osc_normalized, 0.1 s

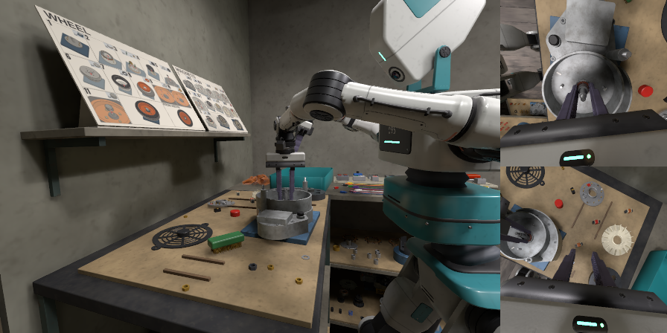R 427 -321 1066, 38 4 -93, 14 -99 1, 40. L 441 -95 940, 1 0 -100, 100 2 1, 27. Base. Camera 413 709 1153, 18 -98 -11, -98 -18 -3

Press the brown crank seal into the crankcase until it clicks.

[0.000, 0.000, 0.000, 0.000, 0.000, 0.000, 0.37, 0.000, -0.001, -0.019, 0.000, 0.000, 0.000, 0.58, 0.000, 0.000, 0.000]
